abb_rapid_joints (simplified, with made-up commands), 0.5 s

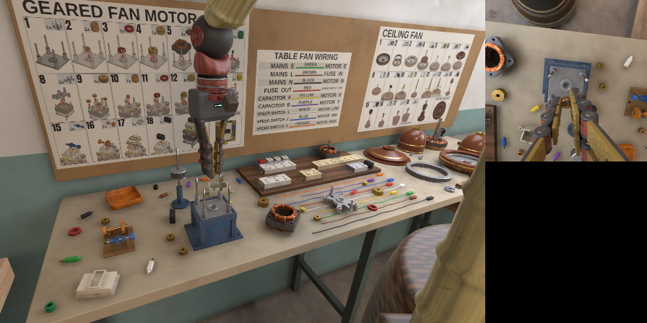R joints -50 17 27 94 0 42 16, 394 433 190, 0 0 -100, -56 83 0, 12. Torso joints 271. Camera -174 368 459, 91 -1 -41, 1 -100 4
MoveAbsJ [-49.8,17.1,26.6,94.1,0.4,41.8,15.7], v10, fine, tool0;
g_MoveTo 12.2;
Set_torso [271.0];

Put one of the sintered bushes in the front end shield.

MoveAbsJ [-49.9,19.0,28.1,93.8,0.2,38.6,15.9], v60, fine, tool0;
g_MoveTo 0.0;
